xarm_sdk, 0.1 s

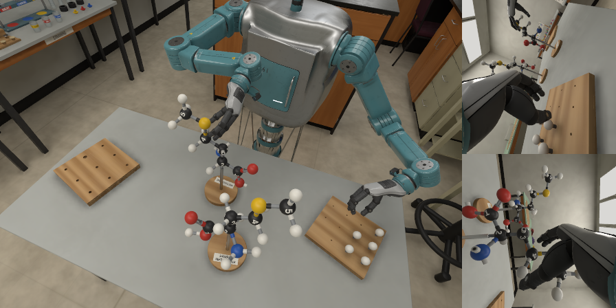R 511 8 278, 64 -37 -68, 71 63 32, 89, tips 15 -5 125, 24 98 126, 7 98 125. L 365 492 87, 53 -4 -85, -53 77 -37, 34, tips 15 -22 124, 24 -72 126, 6 -71 126. Base. Camera 918 338 779, -54 -35 -77, -59 81 5
right.set_servo_cartesian([510.8, 8.0, 278.4, 154.5, 41.5, 114.2])
right.set_gripper_position(785)
right.move_thumb(14.6, -5.2, 124.6)
right.move_index(24.1, 98.4, 125.7)
right.move_middle(6.6, 98.5, 125.1)
left.set_servo_cartesian([364.9, 491.6, 87.4, -156.6, 22.4, -136.2])
left.set_gripper_position(299)
left.move_thumb(15.0, -22.4, 124.5)
left.move_index(23.8, -71.6, 125.7)
left.move_middle(5.9, -70.8, 125.5)
base.move(0.0, 0.0, 0.0)

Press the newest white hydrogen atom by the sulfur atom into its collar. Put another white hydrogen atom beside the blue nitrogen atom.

right.set_servo_cartesian([511.0, 8.1, 278.4, 154.5, 41.5, 114.3])
right.set_gripper_position(789)
right.move_thumb(14.7, -5.2, 124.6)
right.move_index(24.1, 98.9, 125.6)
right.move_middle(6.7, 98.7, 125.1)
left.set_servo_cartesian([372.6, 517.7, 80.0, -148.2, 23.6, -124.4])
left.move_thumb(14.7, -22.0, 124.5)
left.move_index(23.8, -71.9, 125.7)
left.move_middle(5.9, -70.6, 125.5)
base.move(0.0, -0.1, 0.0)
